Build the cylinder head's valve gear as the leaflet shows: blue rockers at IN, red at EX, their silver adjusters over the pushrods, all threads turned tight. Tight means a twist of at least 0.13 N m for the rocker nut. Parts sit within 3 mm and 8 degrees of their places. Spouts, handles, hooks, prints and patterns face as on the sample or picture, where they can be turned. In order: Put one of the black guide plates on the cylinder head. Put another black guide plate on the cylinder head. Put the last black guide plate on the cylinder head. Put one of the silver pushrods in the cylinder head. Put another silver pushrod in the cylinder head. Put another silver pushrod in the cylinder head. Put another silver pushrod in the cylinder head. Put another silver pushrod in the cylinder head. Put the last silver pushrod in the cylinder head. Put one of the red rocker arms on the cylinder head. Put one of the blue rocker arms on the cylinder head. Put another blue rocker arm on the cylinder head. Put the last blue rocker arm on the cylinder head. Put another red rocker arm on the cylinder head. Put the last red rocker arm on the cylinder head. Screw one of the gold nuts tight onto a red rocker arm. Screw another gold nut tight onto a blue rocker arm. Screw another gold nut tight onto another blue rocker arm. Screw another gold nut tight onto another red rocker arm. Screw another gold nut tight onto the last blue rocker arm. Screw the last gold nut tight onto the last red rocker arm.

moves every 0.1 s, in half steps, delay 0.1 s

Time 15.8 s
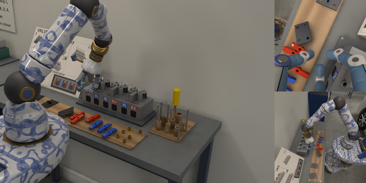C525 R443663582456590493548530582026t500479647i518510647m482510646e467557523

R473556460510476529500
R482542473507486519500
R491528485503492510500
R496514494502496504500
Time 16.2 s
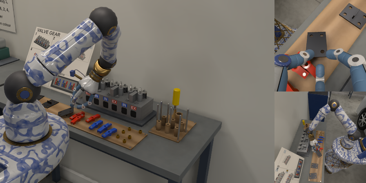C525 R436674574440580491529532591026t500479647i518510647m482510646e476567522

hold
hold
hold
R496504498
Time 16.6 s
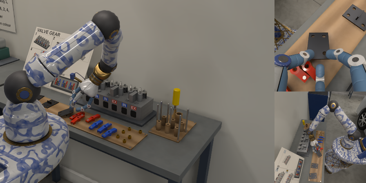C525 R436675573440579491527531591026t500479647i518510647m482510646e476568521

R490510493
R488510495
R490506497
R488506497
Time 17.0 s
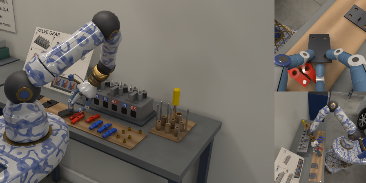C525 R434676573440579491527531591025t500479647i518510647m484509646e476568522

R484506497m498502501
R484508499m496503502
R486508499
R488508499m494504503
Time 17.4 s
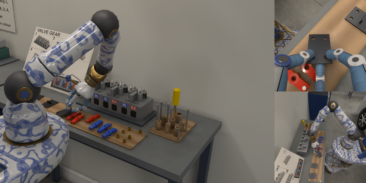C525 R431677572441580491528531591022t500479647i518510647m486508645e475568523

Rm492505503
Rm491506503
R496506498m490506504
Rm489507504
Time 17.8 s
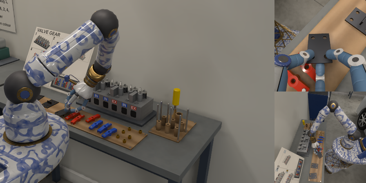C525 R431677572441580491528531591022t500479647i518510647m487508645e475567523

Rm488507504
Rm487507504
Rm486508504
R498504500m486508504
R498500500m485508504
R500498500m485508504
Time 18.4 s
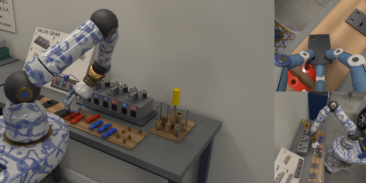C525 R430676572441580491527531591025t500479647i518510647m483510646e475567523

R504496500
R508492503
R510492503500498502500
R508496505498490500500m495503501
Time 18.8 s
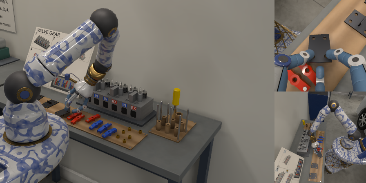C525 R432675572440580490527531591032t500479647i518510647m473515649e475566522

R503500508494482498500m499501500
R499500510492474495500m505497499
R495502512490470493500m509495498
R493504512488466495500m509495498
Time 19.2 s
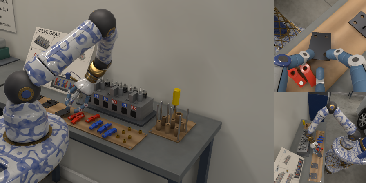C525 R432675574446580476511535593031t500479647i518510647m475514649e471569530

R493506512488466497500m506497498
R493506508490472497500
R496504506492480497500
R498502502496488500500
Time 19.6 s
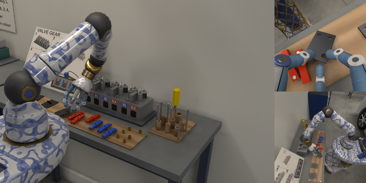C525 R431676575454579459492543590027t500479647i518510647m481511647e467574540

hold
hold
hold
R496502498500502500500
R494504496500504500500
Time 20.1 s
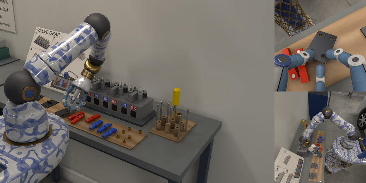C525 R431676575455578457490543590027t500479647i518510647m481511647e467574540

R492504493
R491504491
R490502493
R490502493
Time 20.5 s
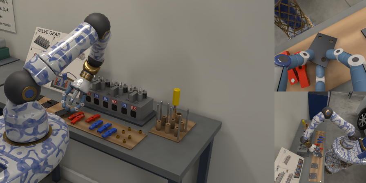C525 R429677574454578458491543590027t500479647i518510647m481511647e467574540

R490504493
R492504493
R494502496
hold
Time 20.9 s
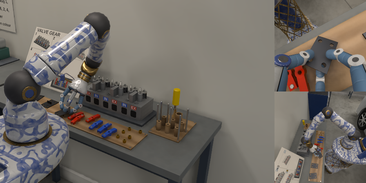C525 R427678572454578458491543590027t500479647i518510647m481511647e466573540

R498500500
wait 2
Rt500503500i498499500m503498500
Rt500505500i496498500m505497500
Rt500505500
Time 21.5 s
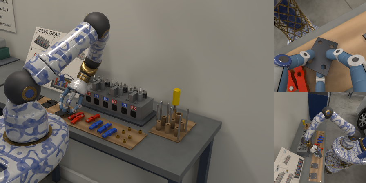C525 R427678572454578458491543590022t500481647i517510647m483510647e466573540

Rt500505500i495497500m505497500
Rt500505500i495497500m505497500
Rt500505500m505497500
Rt500505500i495497500m501500500
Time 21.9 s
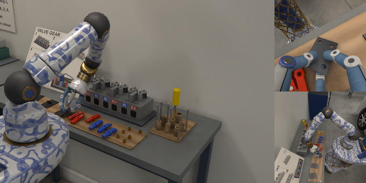C525 R427678572454578458491543590012t500487647i513507647m487507648e466573540

Rt500506500i494498499m500500499
Rt500506499i493497499
Rt500507499i493497499
Ri493498499
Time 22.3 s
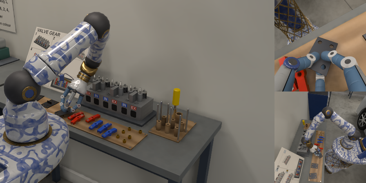C525 R427678572454578458491543590008t500491648i509503648m485509648e466573540

Rt500505498i494499497m508496497
Rt500509494i489496492m514492492
Rt500513492i483492488m520489489
Rt500514492m519489489
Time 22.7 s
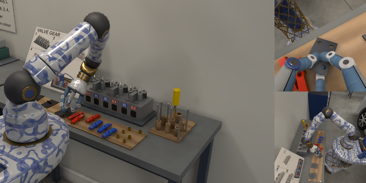C525 R427678572454578458491543590004t500493647i507502646m486508647e466573540

R500498500502500498500
R498492498m518489489
R496488498
R494486500
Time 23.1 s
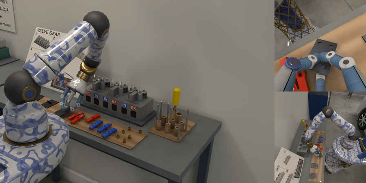C525 R426676572454579459492543590002t500494646i507502646m488508647e466572539

R494486500t500508495i489496494m512492493e500494494
R492484497
R492482497500500498500
R490482499500500496500
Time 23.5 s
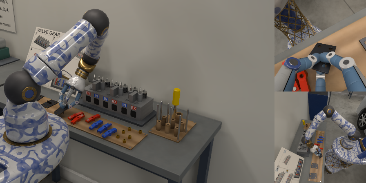C525 R425673572455579459492543590001t500493646i507503646m490507646e465569538

R492482501503500490500
R498482504503500482500
R500482506504500474500t500509495i489495493
R501484508504500468500t500511494i487494492m512492493
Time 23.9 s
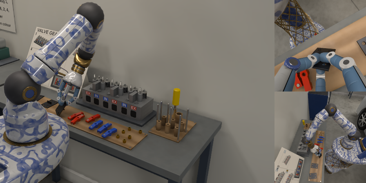C525 R424669573466585461498541591001t500493646i507503646m491507645e459562538

R501488508506498466500t500512494i485493491m513491492
R503490510507500464500t500512493i485492490m514491491
R503492510507500464500
R503494508507500464500t500512493
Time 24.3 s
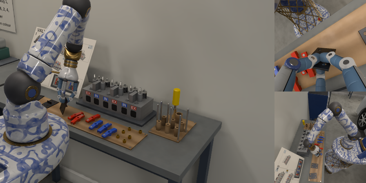C525 R426667575490593464508536593000t500494646i507502646m491507645e447554539

R502496506506500468500m513491492
R502496506504500474500
R502498506503500480500
R500500504503500484500
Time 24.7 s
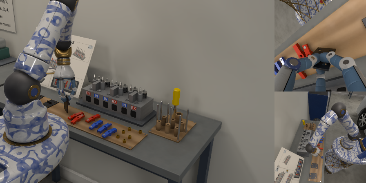C525 R427667576509594468515531594000t500494646i507502646m491507645e438552540

hold
R500498500
hold
hold
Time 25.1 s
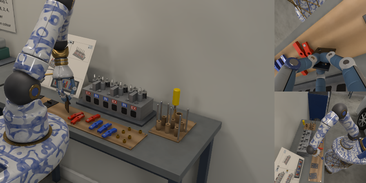C525 R427667577512594468516530594000t500494646i507502646m491507645e436551541

R498500500502498494500
R496500498505496490500
R492500497507496486500
R490500497507494484500
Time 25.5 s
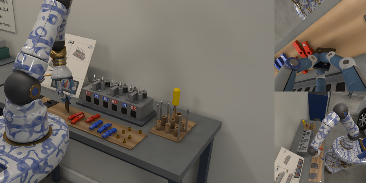C525 R426667576519594472515525595000t500494646i507502646m491507645e432550540

R490500497509492481500
R490500497514492479500
R488502495514492477500
R488506495514492475500
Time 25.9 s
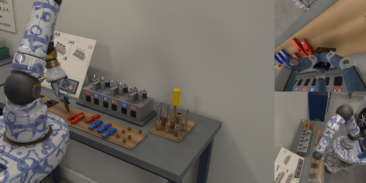C525 R424668576535592481513515598000t500494646i507502646m491507645e424548540

R486508495516490473500
R486508495518490473500
R488510493520490473500
R490512493520488473500e451512515
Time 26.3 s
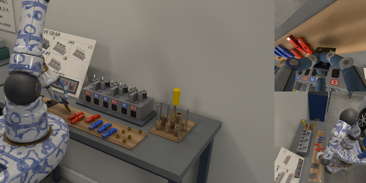C525 R422670575555584497507500600000t500494646i507502646m491507645e412548542

R490512493520488473500
R492514493520490473500
R492516493520490475500
R494516494520490477500
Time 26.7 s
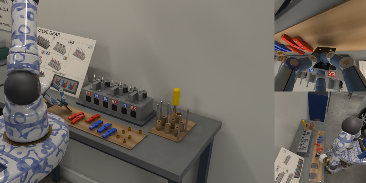C525 R421673575570570514496485599000t500494646i507502646m491507645e401553546

R496514494520492479500
R496514496519492481500
R498514496515492485500
R498514496513494487500
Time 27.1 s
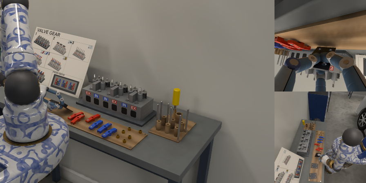C525 R421676574577557527487472595000t500494646i507502646m491507645e390560550

R498510496511496489500
R500506498509496491500
R500504498
R500504498
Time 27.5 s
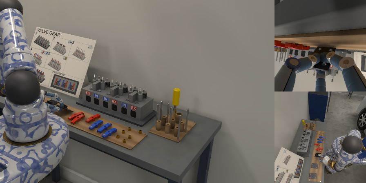C525 R421677574580550533482468593000t500494646i507502646m491506645e385566552

R500504500
hold
R500502500
hold
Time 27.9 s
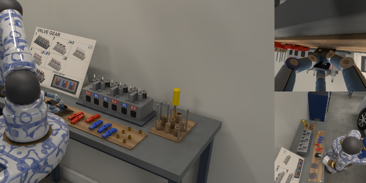C525 R421678574580550533482468593000t500494646i507502646m491506645e385566552

hold
hold
Rt500506496i492496495m507495496
R500502500t500501500i499500500m501500500
R498502498t500499500i501501500m499501500
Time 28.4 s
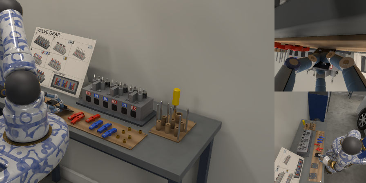C525 R421678574580550533482468593001t500493646i507502646m491506645e385566552

Rt500499500i501501500m499501500
R498498498t500498499i501501499m499501499
Rt500498499i502501499m498501499
R496498500t500489499i508505500m491504500
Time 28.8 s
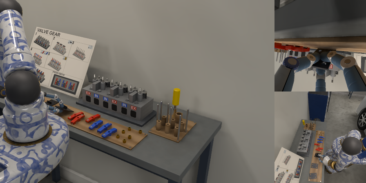C525 R420678573580550533482468593006t500490646i509503646m489508645e384566552

R496496498t500481500i514509501m487507502
R498496498t500478500i517512501m483509502
R498496498t500482500i520514500m483510501
Rt500484500i523515498m482510500
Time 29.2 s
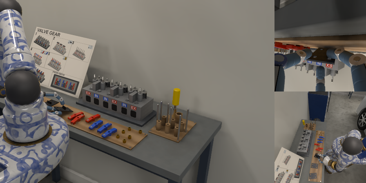C525 R420678573580550533482468593047t500468646i526514647m472517647e384566552

R496498498i519513498
R496498498i516510499m494503500
R496498500m499500500
R496498500i511503500m502499500
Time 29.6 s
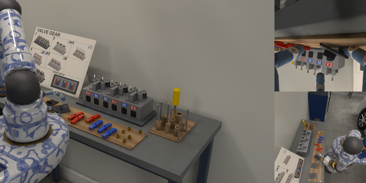C525 R419677573580550533482467593073t500458646i539526645m461523647e384565551

R496498500i509501501
R496498498500500500500i507499501m501499500
R496498498i506498501
R496498498i504496501
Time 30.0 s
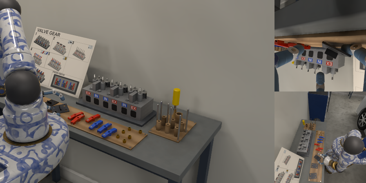C525 R418676572580550533483467593075t500458646i543527645m463522647e384565551

R496498498i502495501
R496498498i501495501
R496498498i499495501
R496498498i499495501
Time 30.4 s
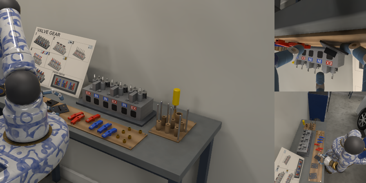C525 R417676572580550533482467593073t500458646i543523647m462522647e383564550

R496498498i498496501
Ri497497501
Ri496498500
R500500500
